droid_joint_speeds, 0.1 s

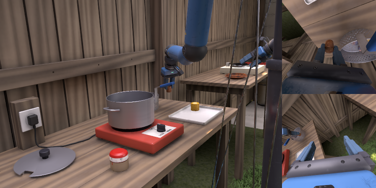R joints 38 -11 111 52 -80 133, 463 -296 233, 69 44 -57, 30 -90 -32, 94. L joints -7 10 83 -1 -72 12, 578 158 127, 36 -3 -93, -8 99 -6, 28. Torso joints 800. Base. Camera -745 715 423, 94 -27 -23, -29 -96 -6

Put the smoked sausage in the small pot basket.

[0.00, 0.00, 0.00, 0.00, 0.00, 0.00, 0.00, 0.47, 0.35, -0.46, 0.19, 0.04, -0.74, 0.71, 0.000, 0.000, 0.000, 0.00]
